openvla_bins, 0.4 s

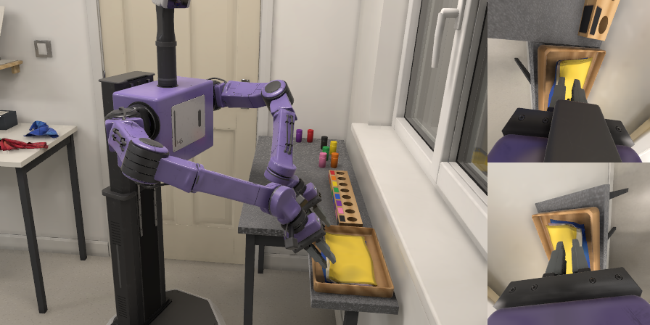R 214 250 1192, 63 75 22, -77 56 30, 16. L 234 181 1371, 62 75 21, 77 -56 -30, 16. Base. Camera 1515, 2 -93 -36

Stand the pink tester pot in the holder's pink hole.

109 105 121 129 123 142 44 108 105 121 129 123 142 44 128 128 128
